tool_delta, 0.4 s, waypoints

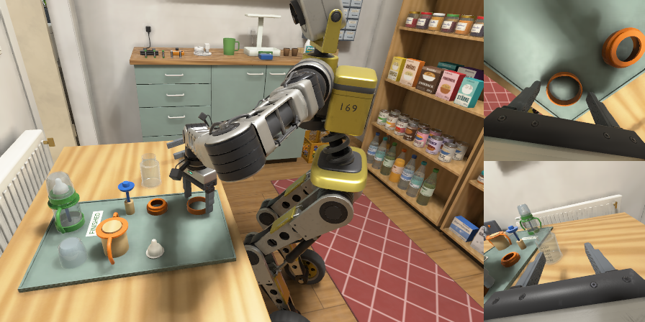R -211 477 909, -87 18 -46, -46 0 89, 75. L -98 524 690, 1 100 0, -72 0 70, 88. Base. Camera 1279, 3 49 87, 100 -6 0

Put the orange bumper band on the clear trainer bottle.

R489446522498500500500 L500501498500500500458 B500500500
